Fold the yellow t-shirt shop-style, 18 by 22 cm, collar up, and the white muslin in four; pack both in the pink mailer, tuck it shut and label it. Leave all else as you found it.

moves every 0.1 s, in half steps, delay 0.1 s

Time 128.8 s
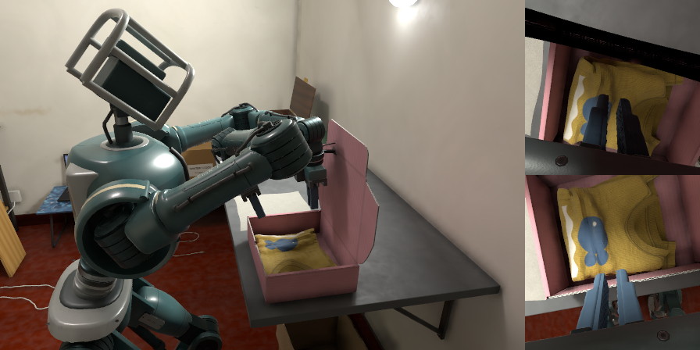C523 R498626482537593508521501402011e507556411 L533628496509600502521500402011e485583555

R501500466 L503500467 B502516501
R501500466 L501500465 B502516501
R501500465 L501500465 B503516501
R503500467497502501500 L500500468 B503516501
R503500467 L500500468 B503516501
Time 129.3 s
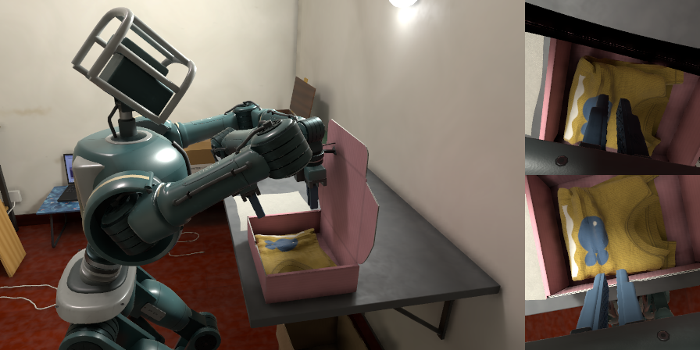C523 R498626482537593508521501402011e507556412 L533628496509600502520500402011e488582557

R500500468500500500500 L501500466 B502516501
R500500468 L503500467 B502516500
R500500468e492496468 L500500468 B502515500
R501500471 L499500470 B502514501
R501500473 L501500471 B502514501
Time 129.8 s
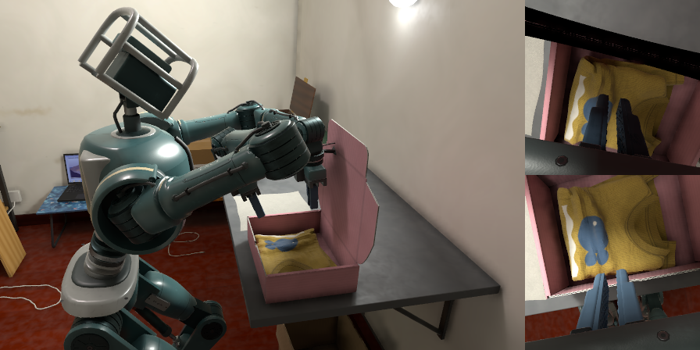C523 R498626482537593508520500402011e506556411 L533628496509600502520500402011e490582558

R501500473 L501500473 B502513501
R500500475 L500500475 B502512500
R501500477500502500500 L502500475 B502512500
R501500477 L501500477 B502511501
R501500479 L500500481 B502510501
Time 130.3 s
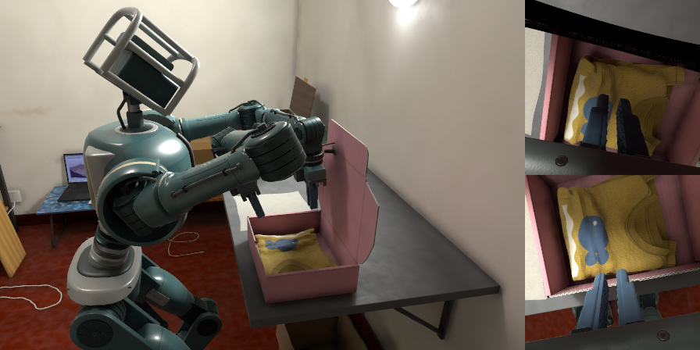C523 R498626482537593508520500402011e504557411 L533628496509600502521500402011e491582559

R500500481 L500500481500502500500 B502509500
R501500484 L501500484 B501508500
R501500485 L501500485e500492487 B501507500
R500500487 L500500487 B501506500
R499500489 L501498490 B501505501
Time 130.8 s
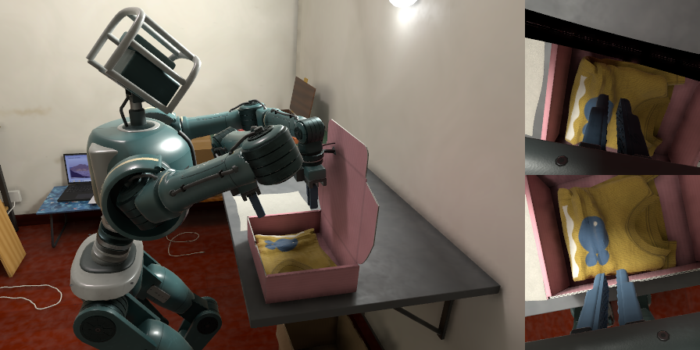C523 R498626483537593508520500402011e503558410 L533628496509600502520500402011e491581560

R500500494 L501500492 B500504501
R499500496 B500503500
R501500496 L499500497
L501500498
hold
